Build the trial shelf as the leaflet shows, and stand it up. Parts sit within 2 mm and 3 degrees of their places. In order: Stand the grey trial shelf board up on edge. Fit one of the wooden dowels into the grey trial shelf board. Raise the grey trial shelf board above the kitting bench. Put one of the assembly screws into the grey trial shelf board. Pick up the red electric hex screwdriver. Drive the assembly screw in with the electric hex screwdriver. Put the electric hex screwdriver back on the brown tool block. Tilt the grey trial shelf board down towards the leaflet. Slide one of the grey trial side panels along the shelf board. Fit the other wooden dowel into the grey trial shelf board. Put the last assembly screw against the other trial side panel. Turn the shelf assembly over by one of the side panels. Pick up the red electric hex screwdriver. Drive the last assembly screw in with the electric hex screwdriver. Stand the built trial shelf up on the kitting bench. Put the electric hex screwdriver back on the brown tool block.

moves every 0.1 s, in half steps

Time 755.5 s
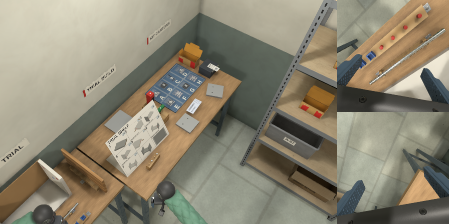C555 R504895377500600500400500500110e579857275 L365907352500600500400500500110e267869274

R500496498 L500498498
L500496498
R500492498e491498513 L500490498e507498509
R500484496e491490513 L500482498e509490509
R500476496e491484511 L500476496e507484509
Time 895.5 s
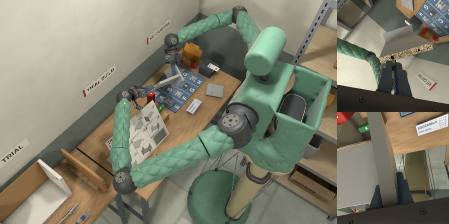C555 R523858578517584448572526564015e628802661 L486845540573526563433548557006e461825379

hold
hold
L502498498
R500496496 L502498496
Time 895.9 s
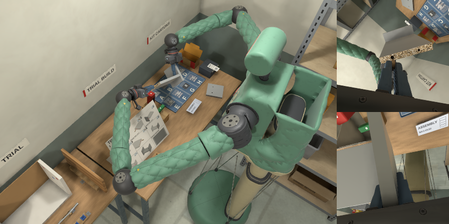C555 R523858578517584448572526564015e628802661 L486845540573526563434548557006e461825379

L501498494
R500496496
hold
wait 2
L506500501500498500500
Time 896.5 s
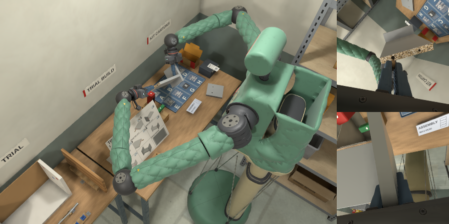C555 R522858577517584448572526564015e627802661 L486845539573526563433548557006e461825379

L511500505
L513500507502498500500
L513502507
L512502505
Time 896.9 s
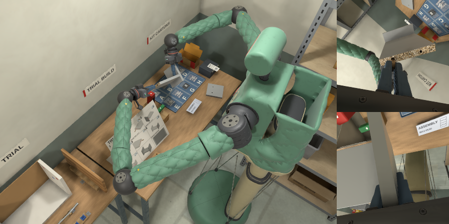C555 R522858577517584448572526564015e627802661 L488845541572526564433548556006e461826380

L511500505
L511500505
L513502507
L513502507
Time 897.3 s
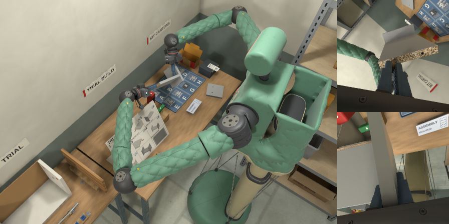C555 R522858577517584448572526564015e627802661 L490846543572526564433548557006e461827381

L515502509
hold
hold
hold
L506498499
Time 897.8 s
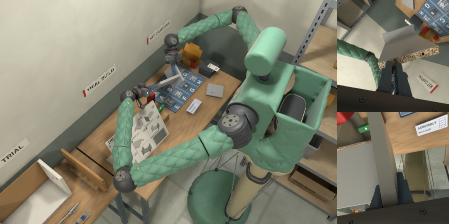C555 R523858578517584448572525564015e628802661 L491846544572526564433548556006e460827382

L504498498
L502496498
R499494494 L500496496500500500512
hold
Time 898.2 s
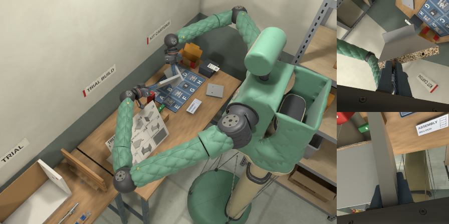C555 R522858577517584448572526564015e627802661 L490846543572526564433548556012e460827382

hold
hold
L500496496
L493494489
L488492483
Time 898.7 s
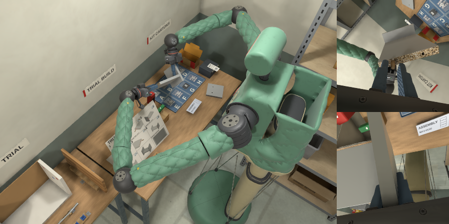C555 R522858577517584448572526564015e627802661 L490846543572526564433548556018e461827381

L500488478
L514484479
L517488488
L512496499
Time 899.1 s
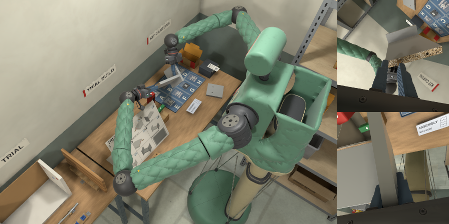C555 R522858577517584448572526564015e627802661 L491844539572526564433548556018e461825378

R500496498498502500500 L511502505
R498494496498504502500 L511502507
R495492492496504502500 L515502509
R493492491496506502500 L519502510500502498500
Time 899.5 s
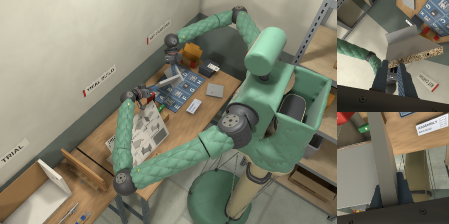C555 R523858577517583448573525564015e628803661 L492844541572526565432548556018e461825378

R493492489494506505500 L523502512502504498500
R491490487 L525502514
R489488487494508505500 L528504516
R487488485492508505500 L530506515500504498500
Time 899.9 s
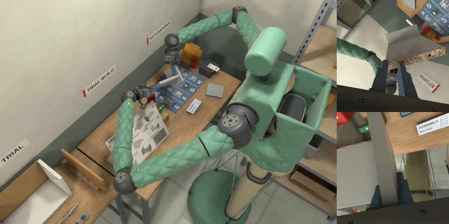C555 R522858577516583447573526563015e628803661 L492845542572525565433548556018e461826380

R486488483493510507500 L532506517
R484488481491510507500 L534506519
hold
hold
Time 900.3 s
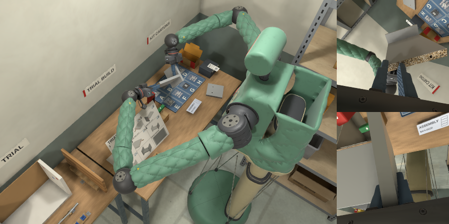C555 R522859577516583447573526563015e628803661 L493845543572526564433548556018e461826380

hold
R489488485494506505500 L525502510
R493490489496504504500 L518500504502504498500
R497492492498502502500 L512498499502502500500
R502494496500500502500 L503496494500500500500
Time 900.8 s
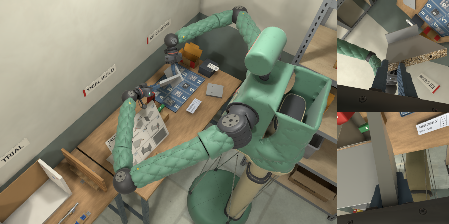C555 R522858577516583447573526564015e628803661 L494845542572526564433548556018e461826380

R502494498500500500500 L486490481
L471486471
L476488476
hold
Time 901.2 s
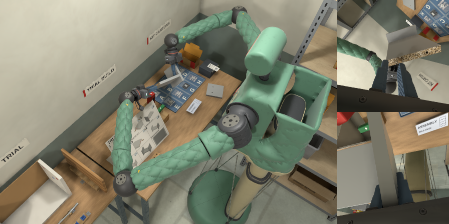C555 R523858577517584448573525564015e627803661 L489843538572526564433548556018e461825376

hold
L502498498
hold
Re489520495
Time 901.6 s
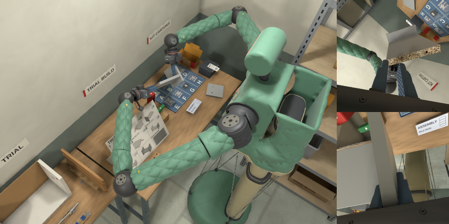C555 R522858577517584448573525564015e627803661 L489843538572526564433548556018e461825376

R502496496e493540493
R502496496e495550490
Re493552489
Re495552488
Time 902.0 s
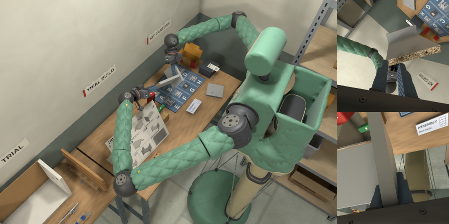C555 R522858577517584448573525564015e628811659 L489843538572526564433548556018e461825376

Re493552487
Re495552486
Re493554485
Re492554483
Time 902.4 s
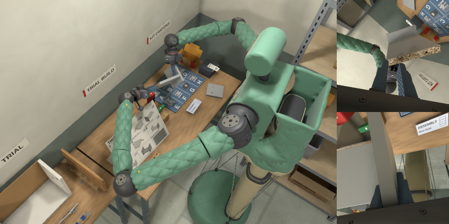C555 R522858577517584448573525564015e629821657 L489843538572526564433548556018e461825376

Re490554481
Re490552481
Re490556479
Re488558475
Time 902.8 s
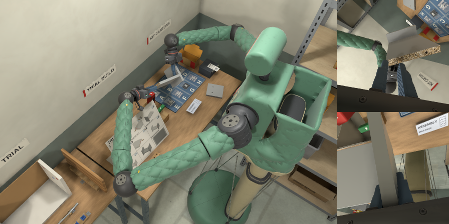C555 R522858577517584448573525564015e629832653 L489843538572526564433548556018e461825376

Re487560473
Re486550475
hold
hold
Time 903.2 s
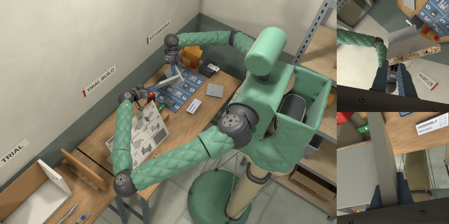C555 R522858577517584448573525564015e629841649 L489843538572526564433548556018e461825376

hold
hold
L499498492500500504500
L481502464497502516500
L464510433493506529500
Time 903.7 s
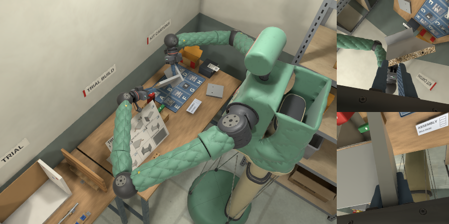C555 R522858577517584448573525564015e629841649 L486844533571532563430544556018e462822374

L464524415489508535500
L478538410489508537500
L488548411489508537500
L494554414489510537500
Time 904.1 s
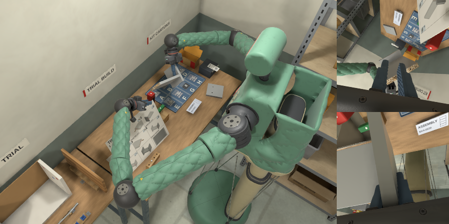C555 R522858577517584448573525564015e629841649 L481853514562555556423528558018e465812360

L498558418487512535500
L503562421487512535500
L505564423485512536500
L507566425485514534500
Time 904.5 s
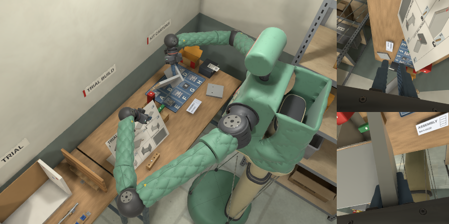C555 R522858577517584448573525564015e629841649 L481868497549575544423513563018e470807349

L509568427485516534500
L510568429485516534503
L510570429483516534500
L512572433483516530500e505498491
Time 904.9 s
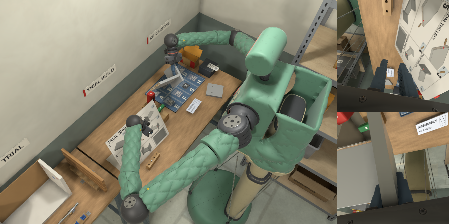C555 R522858577517584448573525564015e629841649 L483884481533589530430503571021e474806343

L512576435483516530500
R502496502498500502500 L510574439483516530500
L511578443481518530500
R502496500 L509580449479518530500
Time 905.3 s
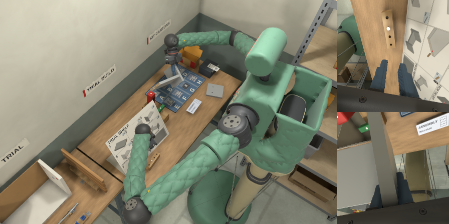C555 R522858577517584448573525564015e629841649 L485901468515598514439498580021e477807340

L508586457478518528500
L505584467480516526500e483536538
L504580480486512517500e482534540
L501566492493506509500
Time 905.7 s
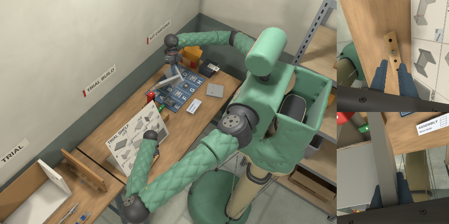C555 R522858577517584448573525564015e629841649 L485919462501600501448500585021e475814345

L504540498
L502512500
hold
hold
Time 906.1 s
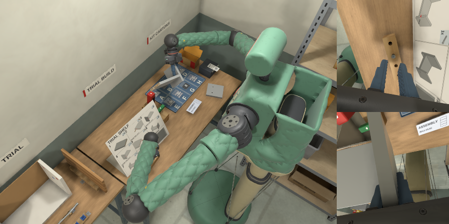C555 R522858577517584448573525564015e629841649 L485923462500600500448500586021e474817347

hold
L502496500
L502496502
L502496502
hold
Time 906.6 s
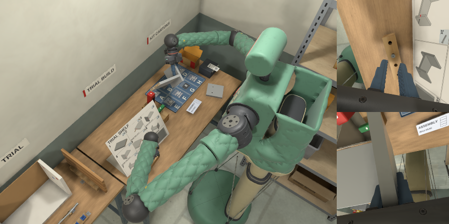C555 R522858577517584448573525564015e629841649 L485923462500600500448500586021e474817347

L502496500
hold
hold
L502514500
L502532500
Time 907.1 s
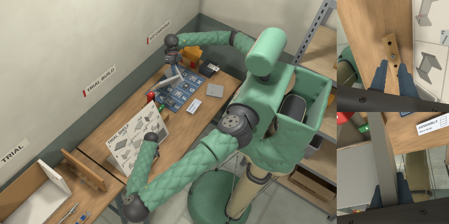C555 R522858577517584448573525564015e629841649 L485925462500600500448500586021e474818347

L504542500
L502540500
L502530500500500502500
L502522500e492510519
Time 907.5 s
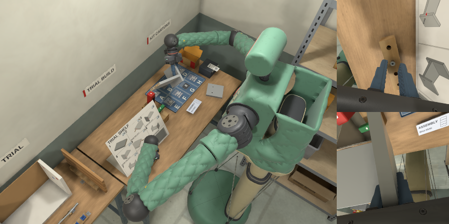C555 R522858577517584448573525564015e629841649 L485933462500600500448500586021e474822349

L504520498
L504518500
hold
L502500500
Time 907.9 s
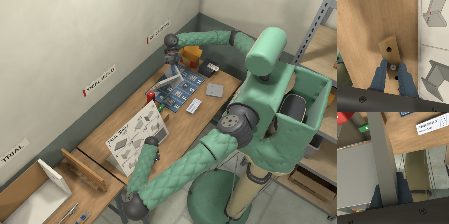C555 R522858577517584448573525564015e629841649 L485936462500600500448500586021e474823351

L500498500500500500479
hold
L502496500
hold
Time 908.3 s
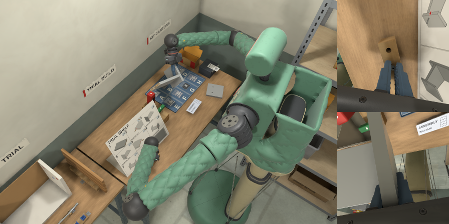C555 R522858577517584448573525564015e629841649 L485936462500600500448500586008e474823351

hold
hold
R532508493487502491500 L502470500
R561522484476504478500 L502442500
R571524483474508474500 L504430500
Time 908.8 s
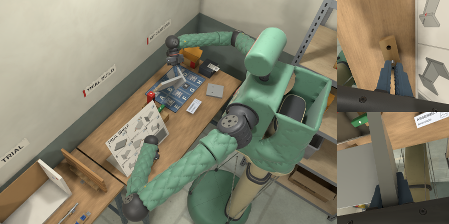C555 R528861575522577441576524560015e634842649 L485931463500600501448499586008e474821349

R569520486472508474500 L504434498e494470497
R565514488474510474500 L502460500e492482505
R561512488474510474500 L502486500
R555508489474510474500
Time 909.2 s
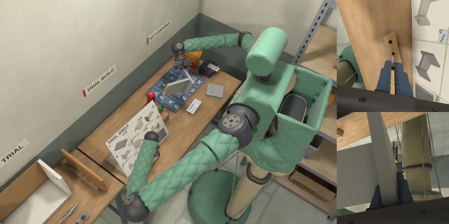C555 R542865572531559425584519550015e646843648 L485922462500600500448500586008e474817347

R555506489474512474500
R553502491476514474500
R551498491476514474500
R550496493476514474500
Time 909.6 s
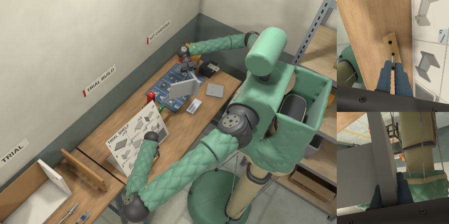C555 R553867570533537413592510539015e659842647 L485922462500600500448500586008e474817347

R546496498476514474500
R540496500476516474500
R536494501478516474500 L502492504
R534492501480516474500 L516462519500504498500
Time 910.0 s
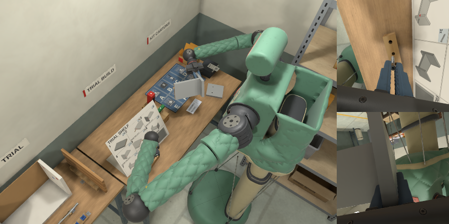C555 R562866570527515405596497527015e670839647 L485921463500600500448500586008e474817347

R535492505478516474500 L534430537502510498500
R531494507478516474500 L549424552504512498500
R529494509480518474500 L558432563504512498500e465502557
R525494512480518474500 L559442569504512498500e460506568
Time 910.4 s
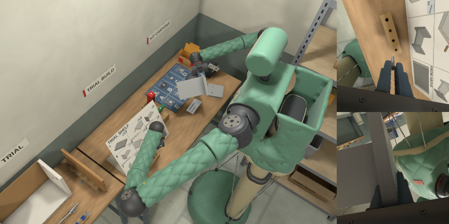C555 R569866572515495401597480516015e680833647 L495907474501600502455499589008e469816354

R521494514480518474500 L561448571504512496500e463514574
R519496514482520474500 L565454572506512495500e465518582
R520496516482520474500 L565458572506512497500e466520589
R520496518482520474500 L567462572504512498500e467524597
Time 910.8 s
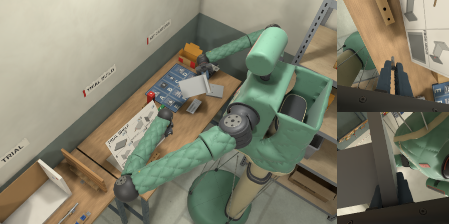C555 R573865576498480402592462506015e689825647 L508897490504600505464497593008e462819371

R520498520482520474500 L567464574504512498500e469524605
R518500522484520473500 L567470576506512497500e474522609
R516504525484520473500 L571474578506512497500e478524614
R516506527484520473500 L571480578506510497500e485528618
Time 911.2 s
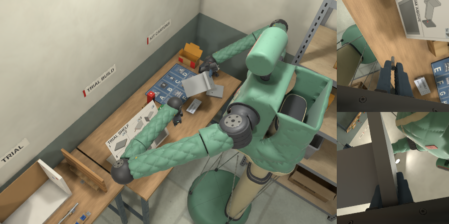C555 R576866582478471407583444498015e695816647 L523891507506600508472494596008e456824394

R517506529484522473500 L569486578506512497500e491526619
R517506531484522473500 L572490580506512497500e499532621
R519508532484522473500 L572492580506512497500e505530620
R519512532484522473500 L571498578506512497500e511530618
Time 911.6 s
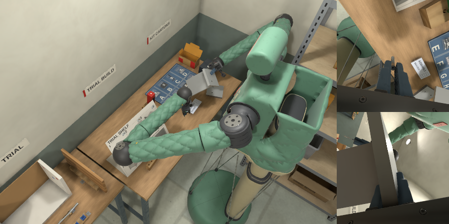C555 R580869589456467417568427493015e700805647 L538889525509599511480491598008e456831420

R519512534486522475500 L567504578506510497500e518530613
R522514538485522473500 L571508578506512497500e524532612
R524516540485522473500 L569512578506512499500e528530608
R526518540488524475500 L567518576506510499500e533532601
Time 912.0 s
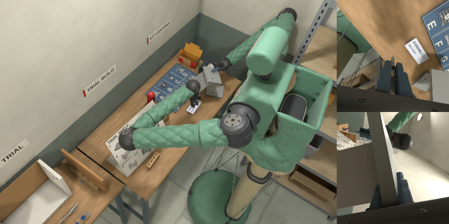C555 R584873598436470429550414491015e702794648 L553891542511599513489488599008e460837444

R528520542488524475500 L569522576506512497500e537530599
R532522543487524473500 L569526574508512497500e541528593
R534520543488522475500 L565528572508510499500
R536520543488524475500 L565532572506510499500
